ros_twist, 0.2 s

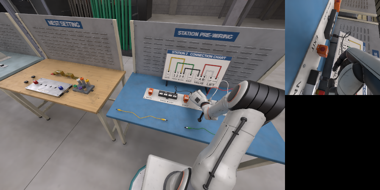R 771 -154 89, 79 -43 -44, 53 84 11, 15, tips 24 41 154, 24 93 157, 9 62 105, -14 57 94, -30 56 85. Base. Camera 20 177 780, 67 19 -72, 27 -96 0

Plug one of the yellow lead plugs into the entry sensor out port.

twist: {linear: {x: -0.165, y: 0.114, z: 0.170}, angular: {x: 0.08, y: 0.05, z: -0.04}}
gripper: {position: 0.014}
thumb: {thumb_x: 0.000, thumb_y: 0.000, thumb_z: 0.000}
index: {index_x: 0.000, index_y: 0.000, index_z: 0.000}
middle: {middle_x: 0.000, middle_y: 0.000, middle_z: 0.000}
ring: {ring_x: 0.000, ring_y: 0.000, ring_z: 0.000}
little: {little_x: 0.000, little_y: 0.000, little_z: 0.000}
cmd_vel: {linear: {x: 0.000, y: 0.000}, angular: {z: 0.00}}
